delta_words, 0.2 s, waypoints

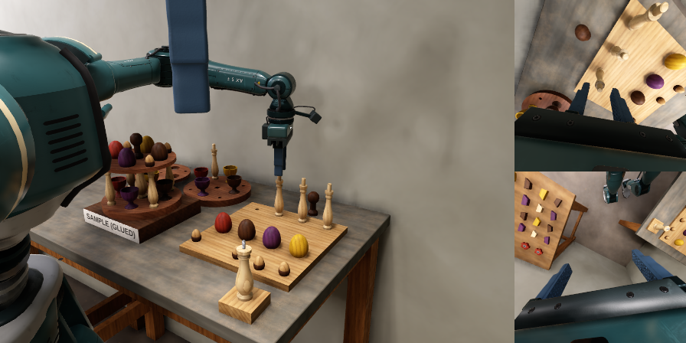R -47 37 308, 0 100 0, -13 0 99, 110. L 56 343 1011, 0 100 0, -22 0 -98, 38. Base. Camera 492, 0 33 94, 100 1 0

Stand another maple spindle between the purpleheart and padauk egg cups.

R right 0 L left 1 down 20 B500500500
